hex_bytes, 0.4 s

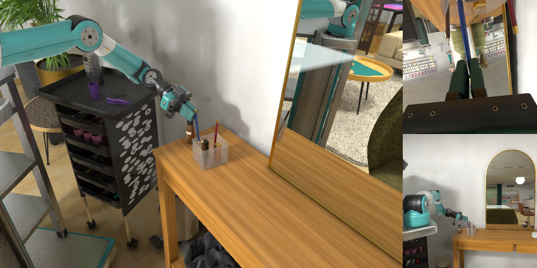R -30 510 898, 72 39 -58, 63 -1 77, 7. Camera 688, 0 55 84, 100 0 0

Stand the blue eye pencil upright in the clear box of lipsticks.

A157F78E5800800800FFF
